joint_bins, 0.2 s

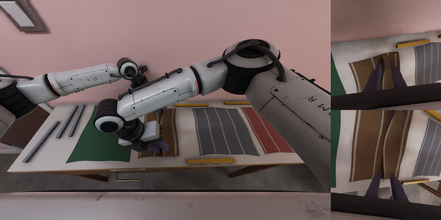R joints 94 -12 -105 95 98 -98 104, 294 15 834, 1 -43 -90, 2 -90 43, 30. L joints 79 30 -87 92 -88 65 -120, 488 16 835, 2 -43 -90, 3 -90 43, 30. Torso joints 313. Base. Head 0 52. Camera 145 0 1275, 61 0 -79, 0 -100 0

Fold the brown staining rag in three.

127 134 137 133 122 140 128 79 138 125 122 128 124 147 135 79 128 128 128 128 128 128
